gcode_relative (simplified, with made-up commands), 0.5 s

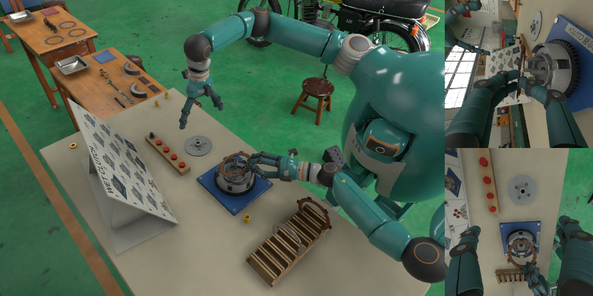R 524 -378 203, -1 -1 -100, -98 -19 1, 126, tips 0 -75 146, 12 74 147, -12 74 147. L 457 -177 116, 61 -76 -22, -14 16 -98, 0, tips 0 7 144, 12 -7 146, -12 -7 146. Base. Camera 863 310 848, -36 -59 -72, -86 51 1

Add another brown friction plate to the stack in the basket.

T2 G91 G1 X-0.8 Y-0.9 Z-26.0 A-2.2 B-1.4 C1.0 S0.0
